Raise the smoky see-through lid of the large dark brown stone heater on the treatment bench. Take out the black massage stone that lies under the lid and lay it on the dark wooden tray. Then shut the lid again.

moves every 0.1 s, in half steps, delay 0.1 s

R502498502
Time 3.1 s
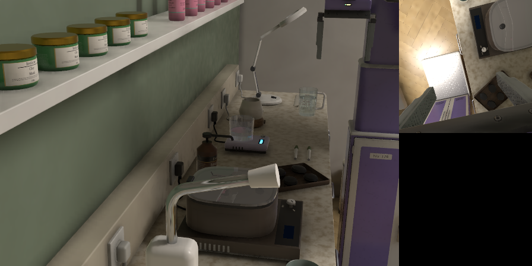C518 R592566587500600500403500523110e627524513

R498504500498504502500
R490514496498510504495
R480526491496518506500
R474538487492526508497
R470544487492530510500
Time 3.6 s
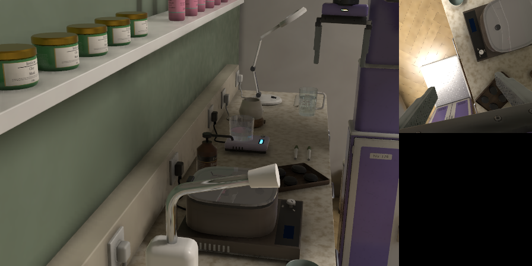C518 R588572585496600497407497535102e624529513

R466546487492532512496
R466548487490534512500e498524490
R466546487490534512497e510506490
R466546485492532510500e508516488
R466546485492532510496
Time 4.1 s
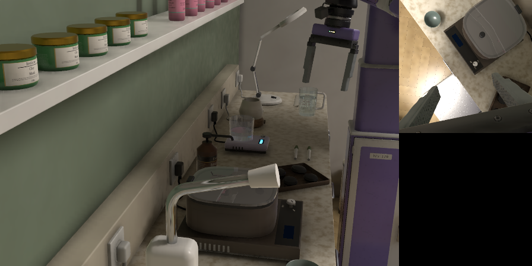C518 R578586581484598493423492563095e624536510

R466548487492532512500
R466546487492532512497
R466546487490532512500
R466546487490534512496
R466546487492534512500
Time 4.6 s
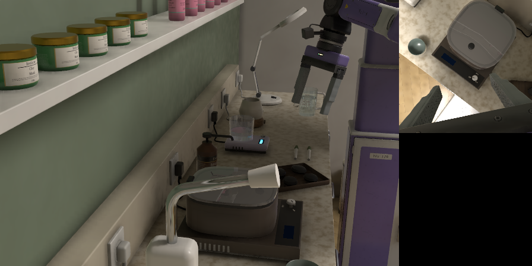C518 R568599577471595492447491585084e624547506

R466546487492532512497
R466546489492532512500
R466546489492532512496
R466546489490532512500
R468546489490532512497
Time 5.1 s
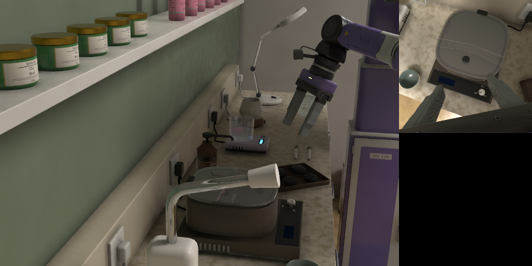C518 R558613573459591496477494597077e627558502

R468544489492532510500
R470540489492530510500
R476532493494524510500e516536490
R484524494496518508500
R490514496498510504500
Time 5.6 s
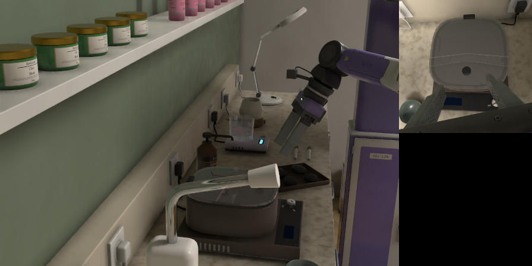C518 R551623571451587501501499600074e631566499

hold
hold
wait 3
R502494502
hold
hold
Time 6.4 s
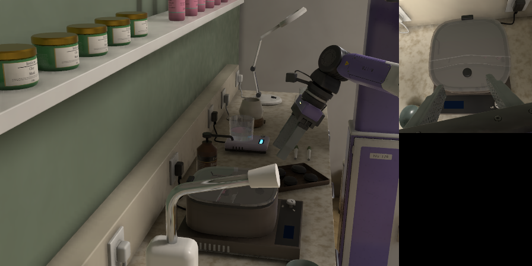C518 R550624570450587502504500600074e632567498

R500500502500500500494
R492514504
R482532505500500500486
R470552507
R462562509500498500496
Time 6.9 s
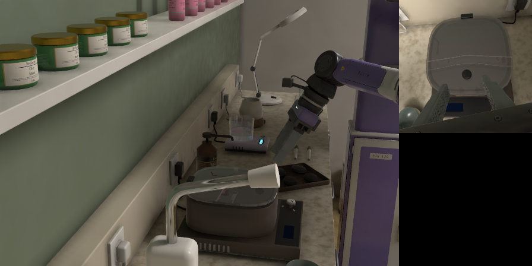C518 R547629571450587502504500600060e631570499

R462562507
R468554505
R478540503
R484526502e492528510
R492512500e496516506
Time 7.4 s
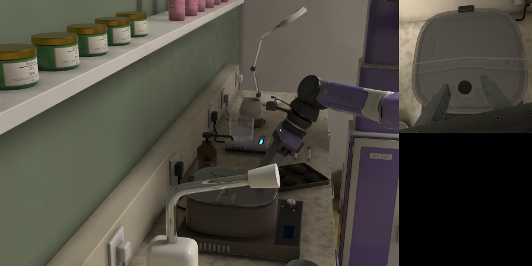C518 R538645572451587502503500600056e625580504

hold
hold
R502498502500498500460
R502498502500498500460
R502496502500500500460
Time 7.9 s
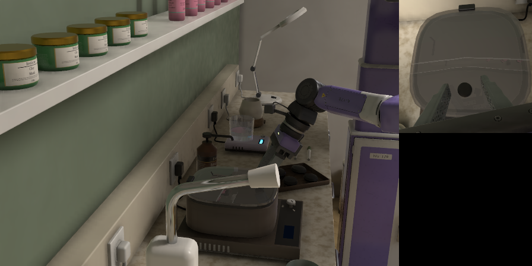C518 R538646572450587501502500600042e624581504

R502496500500500500460
R500496504500502502477
hold
R500496504500500500500
hold
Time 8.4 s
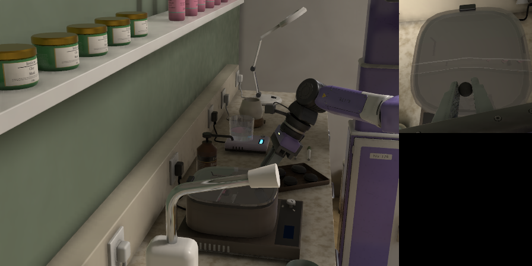C518 R538646572450587501502500600024e625581504

hold
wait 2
R498476504498500498500
R492452506494500496500
R482428509492502494500
R472414511490502494500
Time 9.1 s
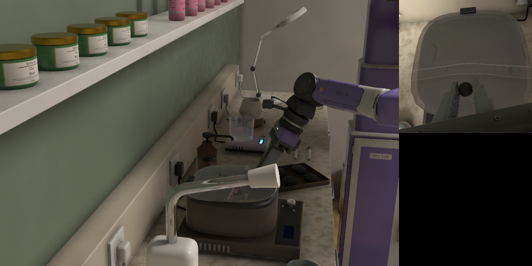C518 R537639572453588498502504600024e620572507

R460410513490504494500
R450412515490504492500e451440545
R441416518490504492500e448450554
R433424520492506492500
R427434522492508492500
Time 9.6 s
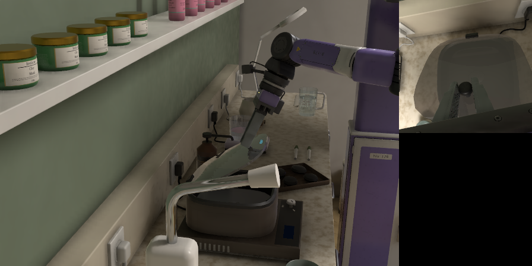C518 R527619574460591491506513599024e609559516

R421442524492506492500
R415452525492508492500
R411462527494508492500
R413474527496508492500
R417484524496508492500
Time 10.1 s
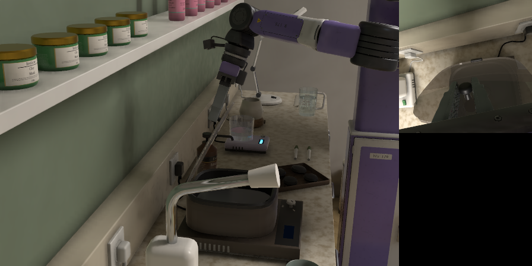C518 R505604579468594486515519597024e594549538

R433492522496506494500
R452498517498504498500
R476498511
R494500506500502500500
hold
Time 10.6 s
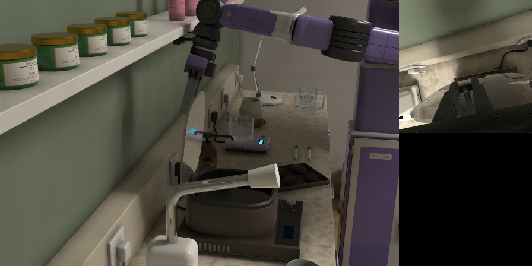C518 R489602583473595485520521596024e586549561

hold
R502498506500500502533
hold
hold
R502498500
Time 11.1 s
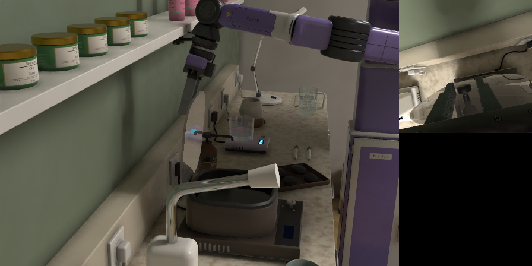C518 R489602584472595485520521596048e586549562

R502496498
R502480504502502506500
R500462508504504514500
R508442510505504518500
R518428511505504520500e524472445
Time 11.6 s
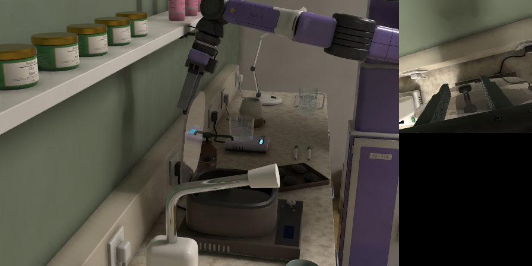C518 R489595585464593488521521596057e588546555

R534424507505500518500e532470439
R552436498506492512503e534472439
R566460488508480504500
R571488478510470498504
R571504472512466494500
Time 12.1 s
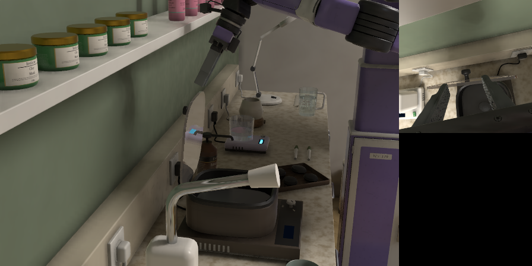C518 R501582584456589488509518598061e595539542

R569508472512464492500
R567512474510464492500
R561516476510464492503
R553522480512464490500
R548528483512466492500
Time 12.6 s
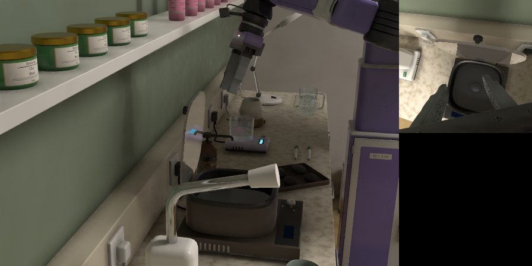C518 R519587577468593485474507596064e603538530

R542534485510466492500
R536540489510464492504
R526546493510464492500
R520554493510466492500e494534494
R512560498510466494500e490544496
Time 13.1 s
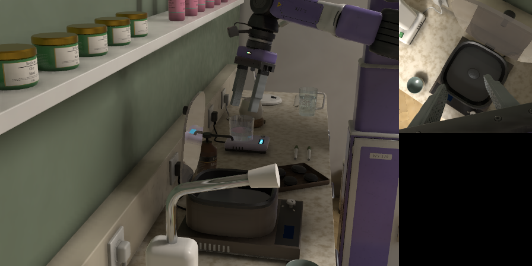C518 R527597574479596485446501584068e604542527

R504566500510464494504
R500572504510466494500
R498574504510466494500
R496574504512466494500
R494574506512466494504
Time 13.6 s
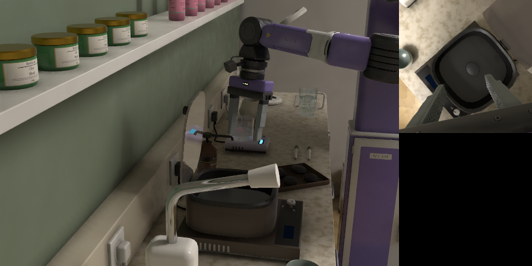C518 R528617574489599489422499562072e600555527

R494574504510466494500
R496574504510466494500
R496572504510466494500
R496566504508468496503
R496550504506476498500
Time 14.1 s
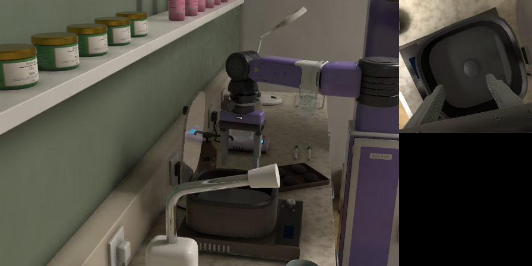C518 R526638575499600497406500533079e598568530

R498532502506484498500
R500514502
R502504502500498500500
R502498500
hold
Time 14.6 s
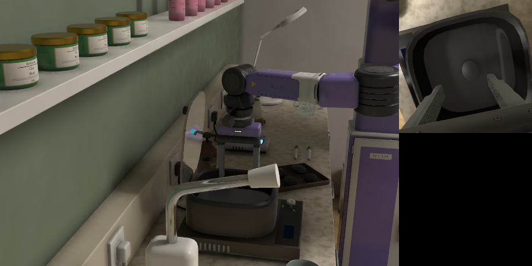C518 R525645576500600500403501523079e597573531

hold
hold
R500510500500506500500
R496524502500512500500
R494540502502518500500
R492552502502524502500
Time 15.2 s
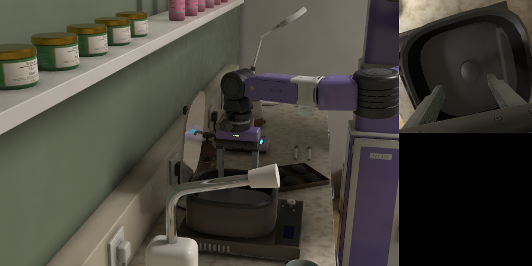C518 R524649576500600500404501529079e597575532

R492560502500526502500
R494556502500524500500
R496550500500514500500
R498542500500506502500
R502534502
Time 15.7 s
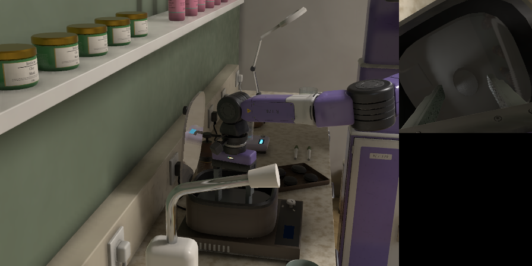C518 R522665576500600500411500546079e596582535

R502526502
R502514500
hold
hold
R502496502500500500460
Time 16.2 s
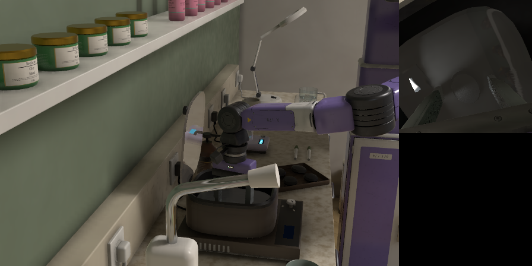C518 R522670576500600500412500547079e596586536

R502496502500500500460
R502496500500500500460
R502496500500500500460
R502498500500500500460
R502498502500500500490
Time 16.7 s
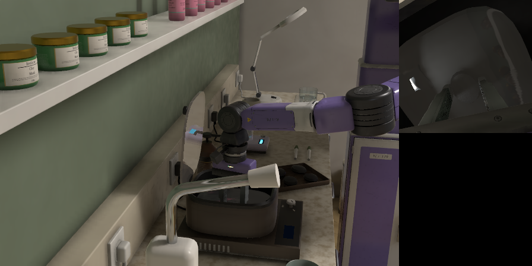C518 R522670576500600500412500547047e596586536

R502498502500500500490
R502498502500500500490
hold
hold
R502498500
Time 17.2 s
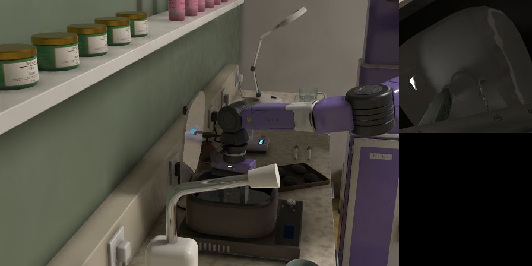C518 R522670576500600500412500547047e596586536

hold
hold
R502474500
R504448500e504482488
R504426500
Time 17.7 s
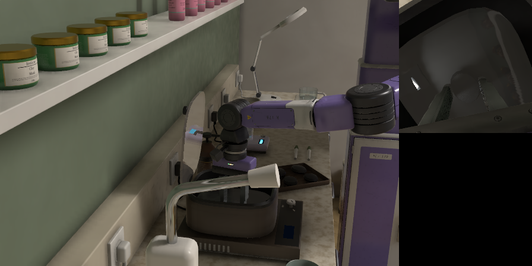C518 R522667576500600500412500547047e596585536

R506412502500502500500
R510404508500506500500
R517410520500512500500
R525432541500522500500
R532454561500532500500
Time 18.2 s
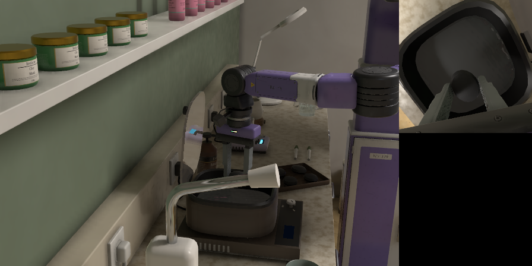C518 R525644579499600500415499553047e597574532

R536478571500538500500
R538492573500538500500
R538498571500538498500
R536498571500538498500
R536500571500538500500
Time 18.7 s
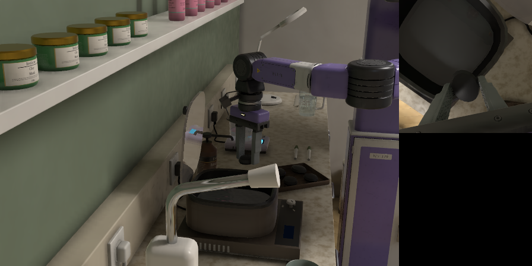C518 R534641598500600500439500579047e594570536

R536500571500538500500
R536500571500538500500
R536500573500538500500e485508534
R538502573502538500500e485514536
R538508573502538500500
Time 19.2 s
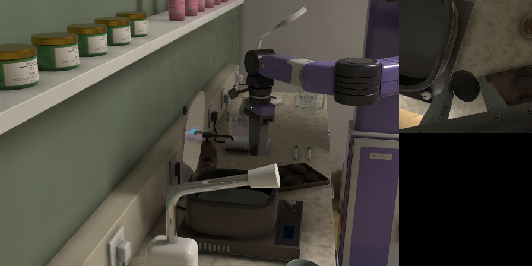C518 R544642618500600500471500596047e590571545

R538518575500538500500
R540530577500538500500
R538546577500536500500
R538560573500532500500
R534570565502528502500
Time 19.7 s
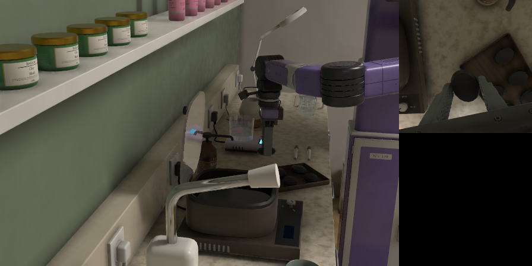C518 R555653640500600500509500600047e585577561

R530574555502522502500
R521558541500514500500
R515538528500508500500
R508518512
R504504504500502500500
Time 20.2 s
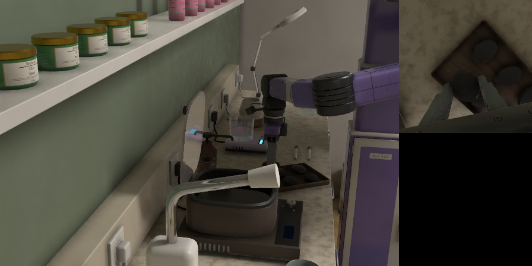C518 R560667650500600500522500598047e584584570

R500496500
hold
hold
hold
R502512498
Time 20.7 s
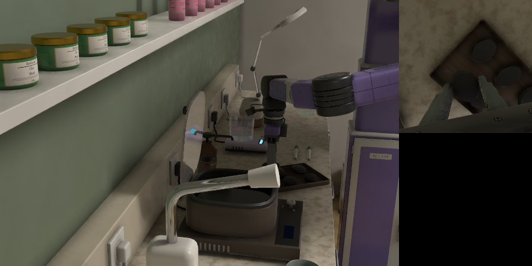C518 R560667650500600500523500597047e584585570

R500528496500500502500
R500538496
R502542496
R502538498
R502530500
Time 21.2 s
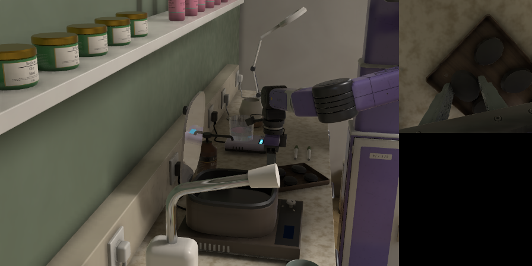C518 R559678649500600500522500597047e585590571

R502524500
R500518500
R502510500
hold
hold
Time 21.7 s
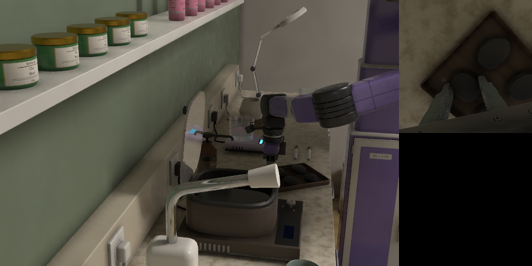C518 R559682649499600500523500597047e586593571

R502500500500500500511
hold
hold
R502498500
R502484500e500500498
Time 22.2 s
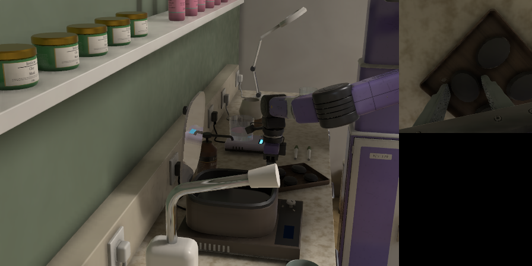C518 R559683649500600500523500597058e586593571

R502462500
R500438500
R500416498
R496404490500500502500
R489400480498500504500
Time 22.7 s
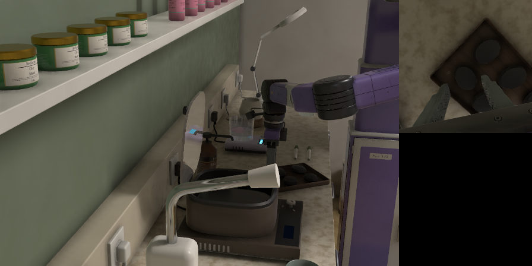C518 R559665648499600500523500597058e584584568

R483402472498500506500
R477404463498500508500
R471408451496502510500e505448460
R466412443496502510500
R462416439496500512500
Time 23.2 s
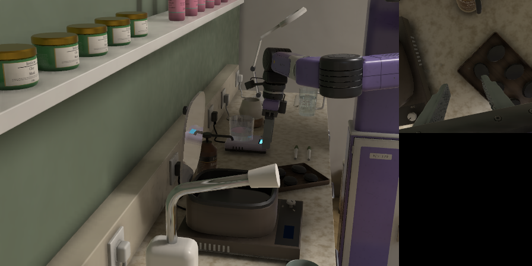C518 R551640637490600498523504597058e585568557

R462416437496500514500
R462414437496500514500
R462414437496500512500
R462414439496502512500
R462416439496502514500e525460457
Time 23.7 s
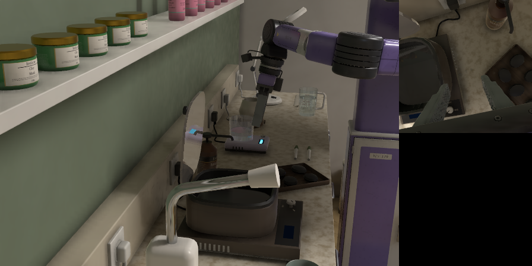C518 R540617620478597496523510597058e590553545

R462416437496500514500
R460414437496500514500
R458416439496500514500
R454422441498500514500
R444430446498500512500
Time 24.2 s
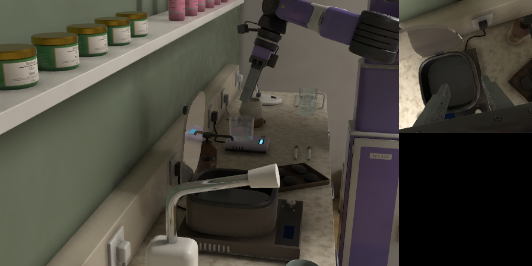C518 R528594603465594494522515596058e598543536

R434440448496502512500
R427450454496502512500
R423462460498500510500
R419474466498500510500
R417482472498500510500
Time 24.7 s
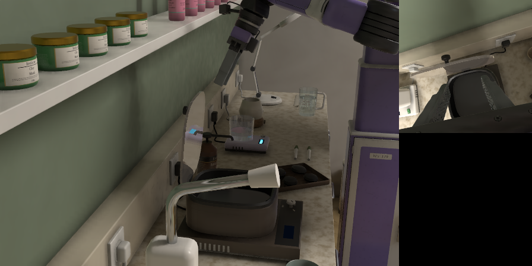C518 R510583591458590492521518596058e598539537

R427488478498500508500
R446492486
R466494491498500504500
hold
R500498500
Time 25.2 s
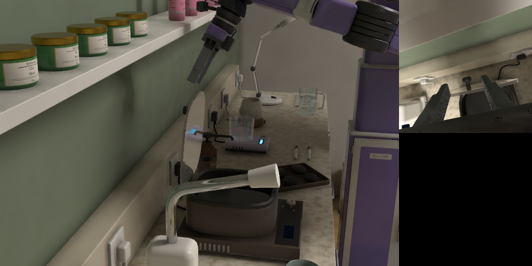C518 R495581586453588491520520596058e594540544

hold
hold
hold
R494514500500498496500
R482534499498498492500
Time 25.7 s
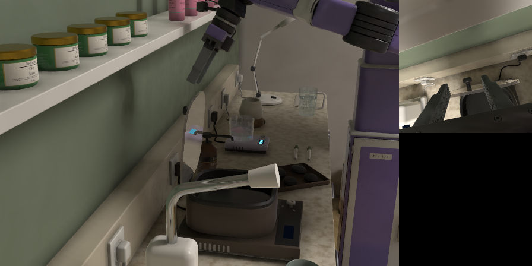C518 R494582586454588491520520596058e593540545

R476550499498498488500
R478556495498498486500
R486556492496496486500
R496548492496496486500
R502538492496496486500
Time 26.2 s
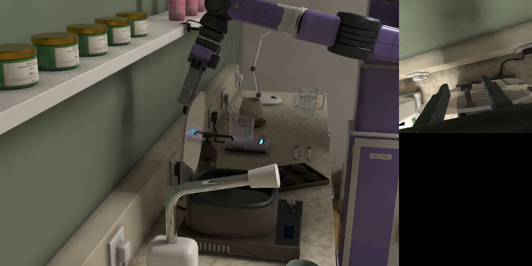C518 R489598584467593487520520596058e587547556

R504528492496498488500
R504514498498498494500
R504502500500498498500
hold
R502496500500500500460
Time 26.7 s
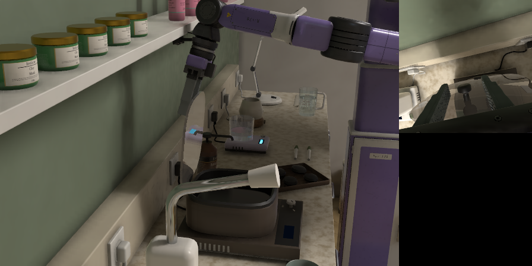C518 R489602583473595485520521596058e586549561

R502496500500500500460
R504496500500500500460
R504496500500500500471
hold
hold
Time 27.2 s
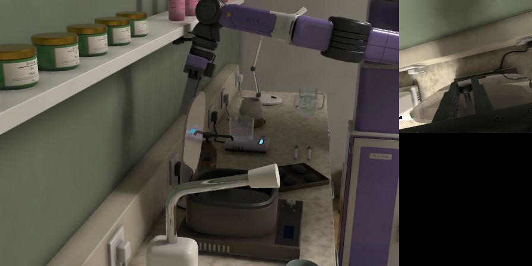C518 R489602583473595485520521596024e586549561

hold
hold
R522496499502500504500
R546498493502498506500e522504421
R570504486504494506500e533510401
